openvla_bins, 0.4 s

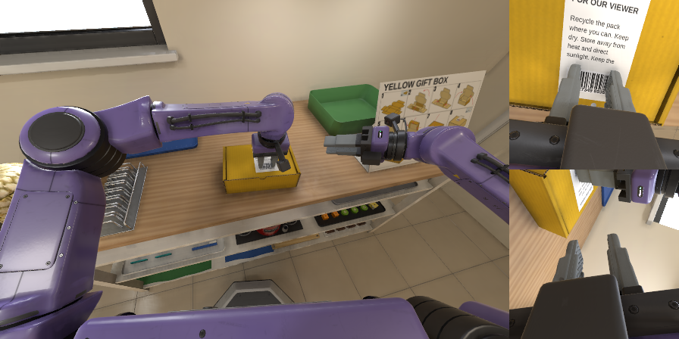R 208 -66 467, -82 -8 56, -49 -40 -77, 30. L 39 -23 548, -2 46 89, 99 -9 7, 30. Base. Head -3 50. Camera 496, 0 -64 -77

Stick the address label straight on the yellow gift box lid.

128 128 128 128 128 128 82 121 109 104 128 128 128 83 128 128 128 128 128
